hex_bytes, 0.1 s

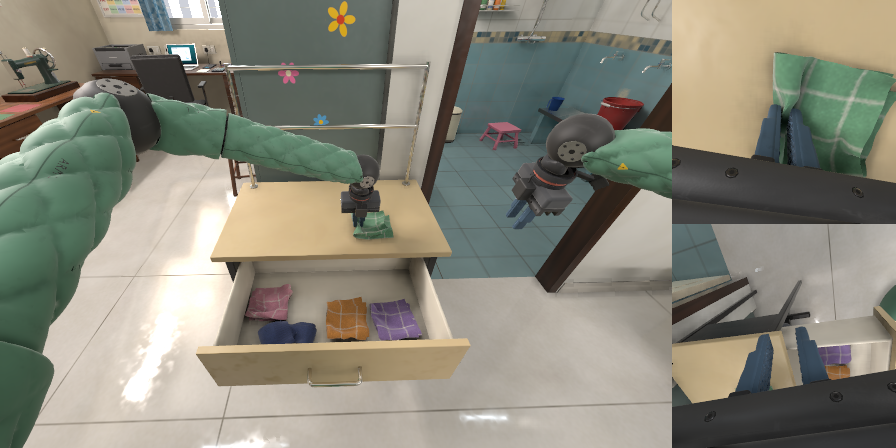R 417 394 497, -1 98 20, 3 20 -98, 25. L 69 550 675, 0 98 20, 100 -1 4, 9. Base. Head 0 39. Camera 1366, 0 64 77, 100 0 0

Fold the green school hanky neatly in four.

800800800800800800C5C802812804800800800F2E800800800800800
